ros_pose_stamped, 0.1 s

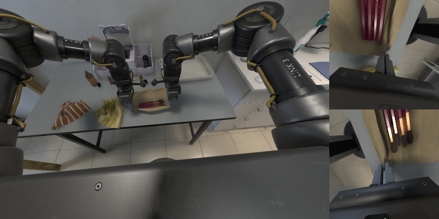R 462 -73 55, -25 0 -97, 97 1 -25, 7. L 463 145 49, -26 0 -97, -97 0 26, 2. Base. Head -5 58. Camera 119 -6 558, 53 -5 -85, -9 -100 0
right_pose: {position: {x: 0.4617, y: -0.0729, z: 0.0554}, orientation: {x: -0.699, y: -0.704, z: 0.089, w: 0.089}}
right_gripper: {position: 0.0073}
left_pose: {position: {x: 0.4626, y: 0.1455, z: 0.0486}, orientation: {x: 0.703, y: -0.699, z: -0.092, w: 0.093}}
left_gripper: {position: 0.0021}
base: {forward: 0.0000, left: 0.0000, turn_left: 0.000}
head: {pan: -0.089, tilt: 1.011}

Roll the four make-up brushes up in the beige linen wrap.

right_pose: {position: {x: 0.4705, y: -0.0725, z: 0.0541}, orientation: {x: -0.697, y: -0.701, z: 0.108, w: 0.105}}
right_gripper: {position: 0.0071}
left_pose: {position: {x: 0.4699, y: 0.1464, z: 0.0472}, orientation: {x: 0.700, y: -0.697, z: -0.111, w: 0.108}}
left_gripper: {position: 0.0000}
head: {pan: -0.090, tilt: 1.010}
